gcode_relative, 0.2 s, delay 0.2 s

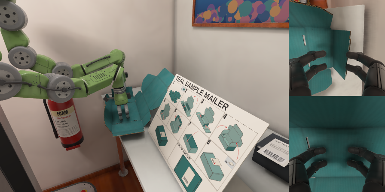R 476 86 2, 4 0 -100, 15 99 1, 49, tips 19 -32 131, 18 33 131, -18 32 131, -18 -32 132. L 524 323 60, 4 27 -96, 15 95 27, 44, tips 18 28 129, 18 -33 132, -18 -33 132, -18 30 130. Base. Camera 339 -719 490, 28 86 -42, 94 -34 -7

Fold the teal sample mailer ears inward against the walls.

T1 G91 G1 X0.0 Y0.0 Z0.0 A0.0 B0.0 C0.0 S56.2
T2 G91 G1 X0.8 Y2.4 Z13.7 A-6.0 B1.3 C-0.1 S47.9
T2 M100 (thumb) 0.9 4.4 0.8
T2 M100 (ring) 0.0 5.6 0.1
